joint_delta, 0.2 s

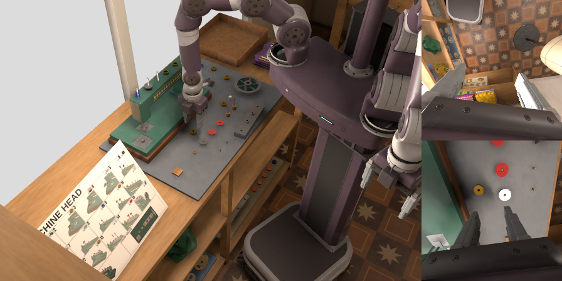R joints 35 51 25 106 1 -3 -56, 317 -367 118, 0 0 -100, -34 94 -1, 46. L joints 36 -9 27 111 0 50 -36, 294 359 432, 0 0 -100, 0 100 0, 94. Torso joints 934. Base. Camera 946 574 1230, -41 -54 -73, -79 61 -1

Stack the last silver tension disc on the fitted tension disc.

R481550532478491438528500
